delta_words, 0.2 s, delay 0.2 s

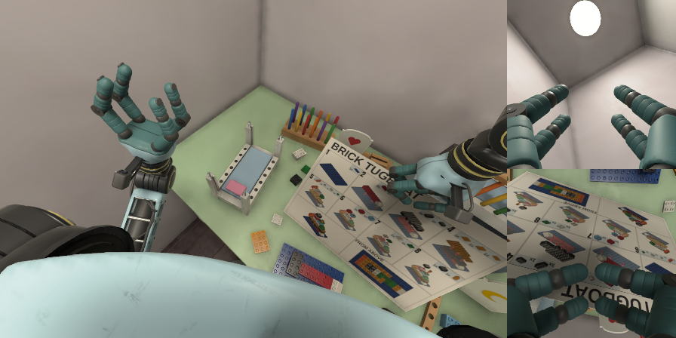R 326 385 158, 0 100 0, -91 -1 42, 5, tips 19 -10 109, 19 11 109, -19 11 109, -19 -11 109. L -149 167 221, 30 -95 7, 93 27 -26, 46, tips 19 31 131, 19 -32 131, -19 -31 131, -19 31 131. Base. Head 14 59. Camera 657, 0 86 51, 100 0 0

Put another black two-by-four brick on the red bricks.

R right 141 up 15 near 36 ccw 2 open 1t500500500i500500500m500500500r500500500 L right 0 tipaway 0 open 1t500501499i500500500m500500500r500500500
